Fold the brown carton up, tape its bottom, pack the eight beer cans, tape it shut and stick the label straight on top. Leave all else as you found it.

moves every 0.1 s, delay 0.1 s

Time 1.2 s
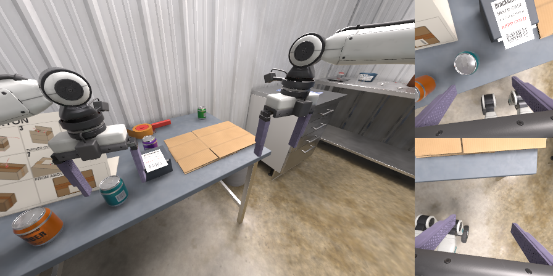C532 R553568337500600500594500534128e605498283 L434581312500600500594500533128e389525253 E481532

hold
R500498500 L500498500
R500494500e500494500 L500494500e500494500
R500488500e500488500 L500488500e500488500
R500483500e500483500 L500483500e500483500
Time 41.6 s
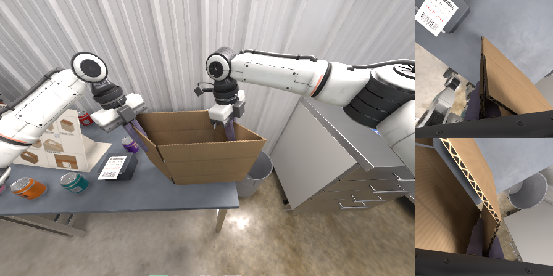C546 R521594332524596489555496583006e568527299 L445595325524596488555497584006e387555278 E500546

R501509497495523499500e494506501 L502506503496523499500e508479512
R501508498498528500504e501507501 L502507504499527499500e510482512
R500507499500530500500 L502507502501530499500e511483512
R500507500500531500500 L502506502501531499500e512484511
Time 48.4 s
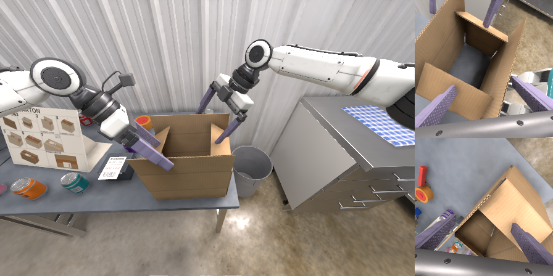C546 R495587343452588499553528420128e586528296 L466587313548588502553473419127e375536267 E500546

R491521498504492505500 L509521503495492494500
R496509498505490510500 L505510503494490490500
R498500496506489511500 L502500503493488489500
R501498495508487507500 L500497504492487493500
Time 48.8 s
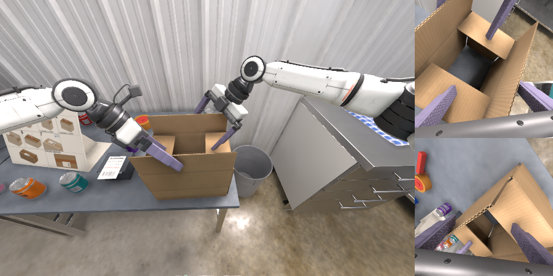C546 R493591341444582496560538429128e588534295 L469591314556582504560462429128e373538264 E500546

R504498494509485502500e507501497 L496496508491485498500
R508498492510484498500e506494497 L491496510490483503500
R510498490509483495500 L489496512491482505500
R511498490506483492500 L488496512494483507500
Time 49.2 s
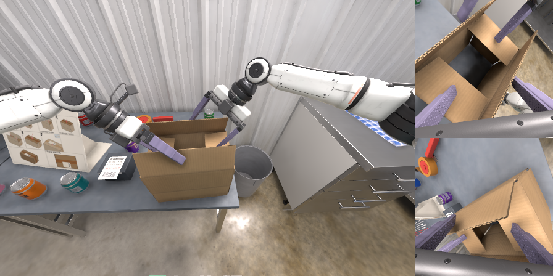C546 R495589339447584495574544450128e589534294 L467590317553585505575456450128e373537265 E500546

R510496491502484488500 L488495511498485512500
R509494492500487485500 L489493509500487515500
R507492492498489483500 L491490509502488516500
R506491492496490483500 L493489509504489517500
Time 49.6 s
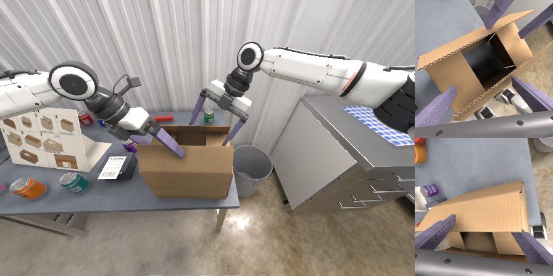C546 R498586337467594488588526461128e580527297 L464586319533594512589474462128e377531270 E500546

R505493493495491482500 L494489508505491517500
R504493494494492482500 L495490507506493517500
R503492495493492482500 L495490506507493518500
R503492495493491482500 L495491505507491517500
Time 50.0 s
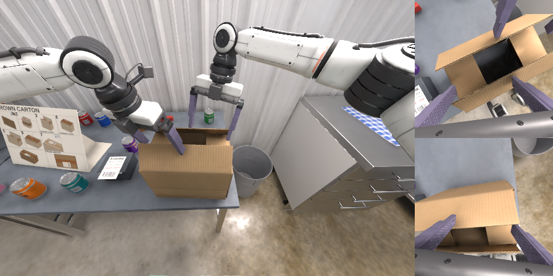C546 R500583336489597480594504467128e562521299 L463583319510597520594497467128e386523278 E500546

R503494496494489484500 L495493504507489516500
R503498497494486488500 L495497503506486513500
R505505498495484492500 L494504503505483508500e517490510
R505513498496483497500 L493511503504482502500e509497505
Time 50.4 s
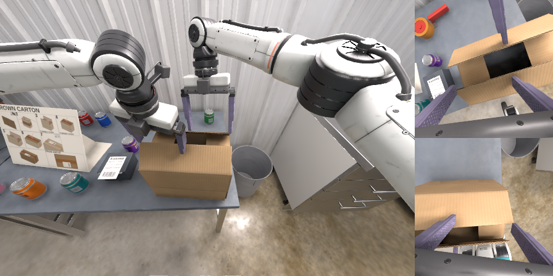C546 R500582336510596473598485484128e543522298 L462582319490596527598515484128e396518284 E500546

R506519499497483501500 L493518502503482499500
R506524499498486503500 L493523502502485497500
R506527500499490505500 L493527503500490495500
R506527500500494505500e520510505 L494527502499494495500
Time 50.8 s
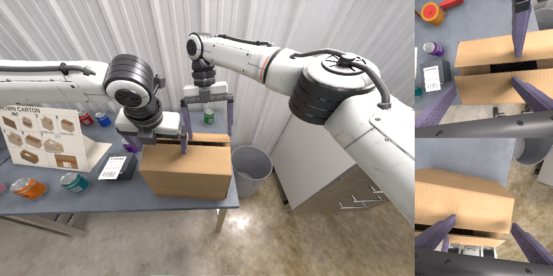C546 R501590335508596473600493504128e546527299 L461590320492596528600507503128e393522284 E500546

R505522501500498503500e515506502 L495523500499497497500
R505517501 L496517499
R505512502 L496513498
R504501505501500496500 L496503496498500504500
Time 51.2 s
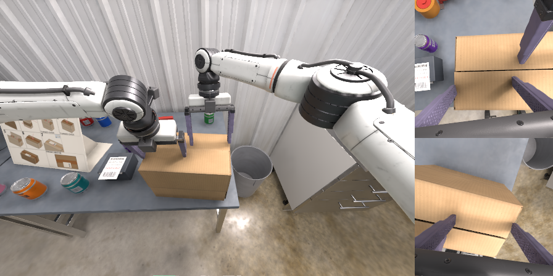C546 R501597335504596472600498506128e551529300 L461596321496596529600502506128e391526283 E500546

R504484510501500494500 L497485491498499506500
R501471516504500494500 L499471485497499507500
R498466523509500495500 L502467477496501506500
R496466528512502497500 L504467473495503503500
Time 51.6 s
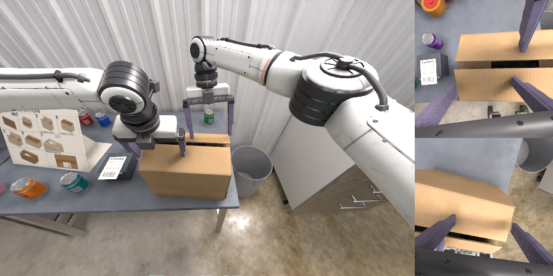C546 R501586341510597478599491507128e542524298 L461586314490596525599509507128e394520284 E500546

R496469530514506501500 L504469470495507500500e498482493
R497477525512507503500 L503477474496507498500e494487491
R499488514507504501500 L501489487497504499500
hold
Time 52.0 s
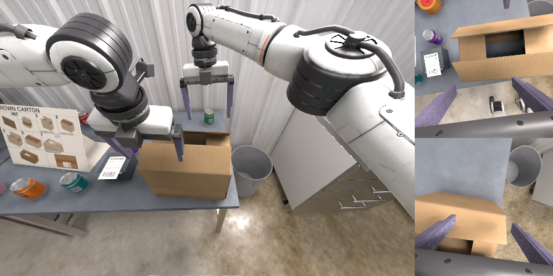C546 R499576351507600494600493498128e539519296 L462576304493598521600508498128e393514281 E500546

L500500501
hold
hold
R516498496500499501460 L488496504499500499472
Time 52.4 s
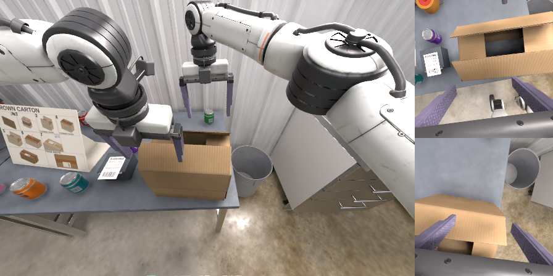C546 R499576351508600494600492498128e539519296 L463576304493598520600508498128e393514281 E500546

R532496491501498501460e557485505 L476492509498499499500
R542494488501497501460e564484501 L471491511497499499500
R550496484501496501460e567489496 L463495514496499499500
R558499483502495502460e573493489 L453499518495499498500
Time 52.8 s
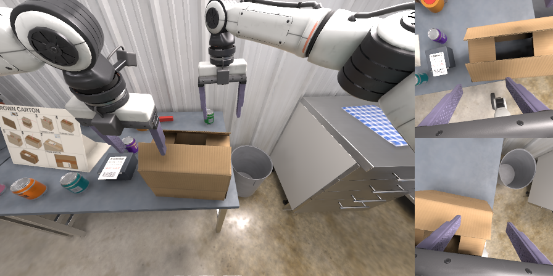C546 R517575346507600496600494503086e566513297 L450573309495599516600505499100e383518274 E500546

R562500481502495502473e571497483 L448501519494499498500
R564500480501495501500e566500477 L448500519494499499500
R564499481501494501500e560502473 L448500519495499499500
R564500482501494501500e556505468 L448500520495499499500
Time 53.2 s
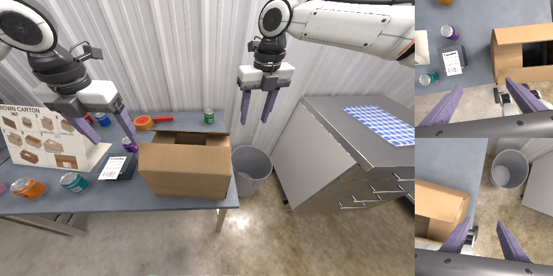C546 R547575337504600501599496512059e596513287 L424574318499600506600501500100e374523264 E500546

R564500482501495501500e551508465 L447500520495499499500
R564500481501495500500e547510462 L451500518495499499500
R564500481501495500500e542512460 L470500511
R564500482501495501500e537513458 L490500505
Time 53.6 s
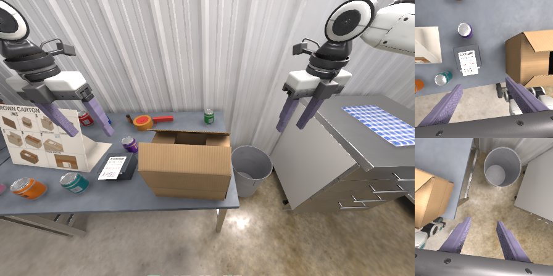C546 R575575329502600504598498519059e618517270 L408574324501600500600499501100e372524261 E500546

R564501481501495501500e532513457 L500500501
R563500481502495500500
R563499482502494500500
R563500482502495501500
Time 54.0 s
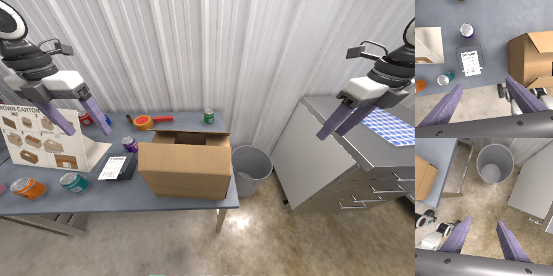C546 R599575322500600507596498526059e630524251 L408574324500600500600500501100e372524261 E500546

R563500481502495501500
R563500482502495500500
R563500482501495500500
R562500482502495500500
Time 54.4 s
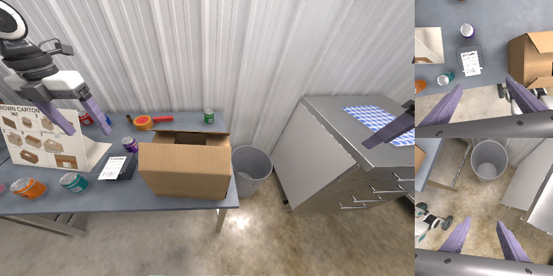C546 R627575314497599510594500534059e635531237 L408574324500600500600500501100e372524261 E500546

R563500482502495500500
R563500481502494501500
R563500482502494501500
R563501482502495500500
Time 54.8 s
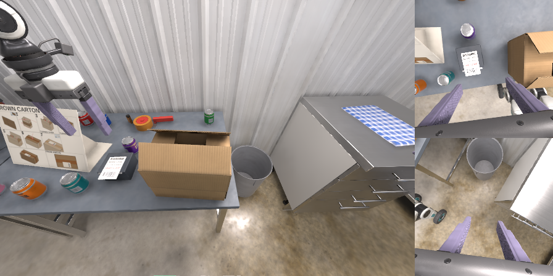C546 R654575306493599513591501541059e636533231 L408573324500600500600500501100e372524261 E500546

R562504483502495499500
R559510484502495500500
R546529488501496500500
R531548493501498499500
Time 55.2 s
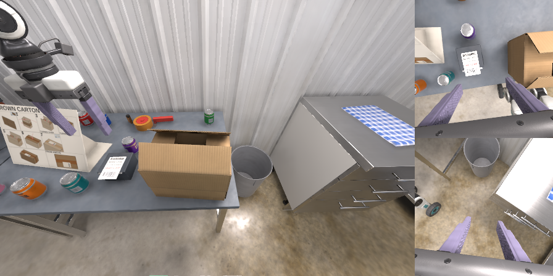C546 R680584298490598515588502548059e635532235 L408574324500600500600500501100e372524261 E500546

R516560497
R506560500
R501538501
R500513501
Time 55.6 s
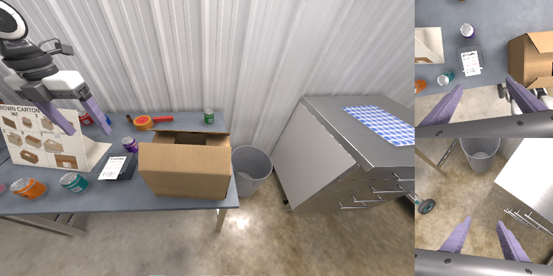C546 R683603297491598515588501548059e636536234 L408573324500600500600500501100e372524261 E500546

R499501501
hold
B499500501
B494500507
